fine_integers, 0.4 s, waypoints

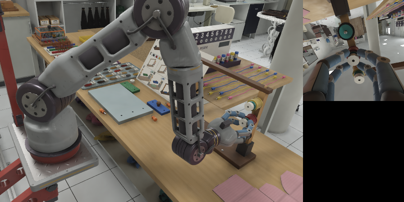R 800 -335 186, 100 0 -2, 1 97 23, 16, tips 19 -16 147, 18 16 147, -18 16 147, -18 -16 147. Base. Camera 119 -678 648, 54 67 -51, 81 -59 8
80025,-33460,18588,1851,15791,1746,1609,1875,-1594,14701,1842,1614,14668,-1842,1584,14682,-1842,-1635,14675,0,0,0

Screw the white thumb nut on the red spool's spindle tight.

80017,-33454,18603,-5839,15074,-5806,1586,1875,-1549,14689,1842,1634,14640,-1842,1579,14694,-1842,-1592,14663,0,23,0
